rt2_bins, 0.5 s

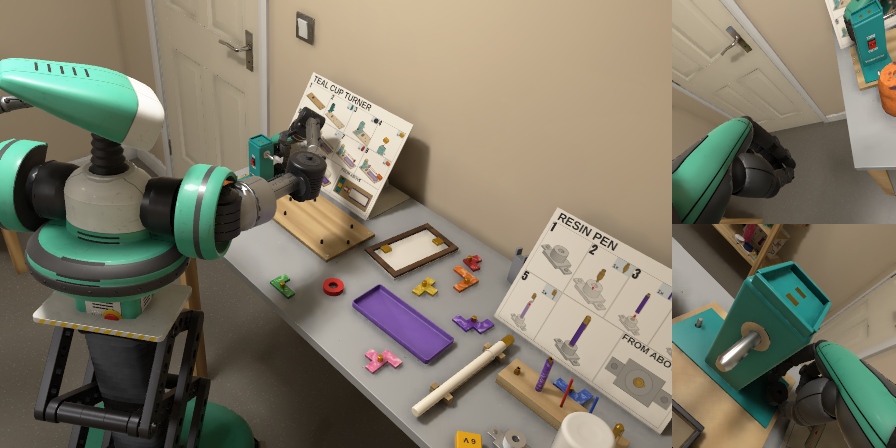R 676 -209 33, 2 1 -100, 47 88 2, 1, tips 3 37 124, 31 61 125, 6 45 70, -10 42 61, -21 41 55. L 461 152 184, 1 0 -100, -98 21 -1, 0, tips 14 -44 124, 21 -54 126, 4 -53 125, -13 -51 122, -27 -53 109. Base. Camera -924 -569 1068, 79 8 -61, 15 -99 6

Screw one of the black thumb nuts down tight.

0 128 128 128 128 128 128 255 134 128 126 125 126 127 128 128 128 128 128 128 128 128 128 128 128 128 128 128 128 255 128 128 128 128 128 128 128 128 128 128 128 128 128 128 128 128 128 128
